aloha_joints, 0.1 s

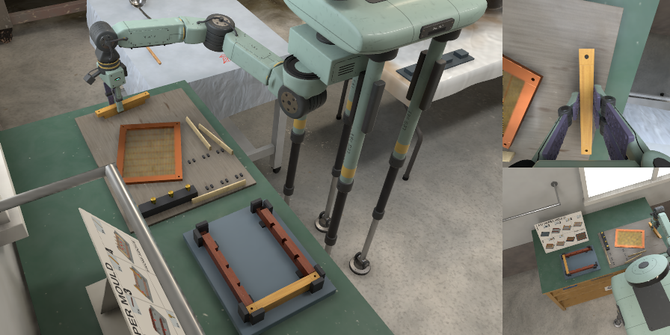R joints 79 100 -84 77 -82 98 -9, 684 -381 40, 0 0 -100, 14 -99 0, 20. Torso joints 571. Base. Camera 963 899 990, -38 -60 -70, -86 50 4
[1.375, 1.737, -1.469, 1.340, -1.428, 1.710, -0.161, 0.16, 0.571, 0.000, 0.000, 0.000]

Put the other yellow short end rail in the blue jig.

[1.374, 1.742, -1.465, 1.337, -1.424, 1.715, -0.162, 0.00, 0.571, 0.000, 0.000, 0.000]
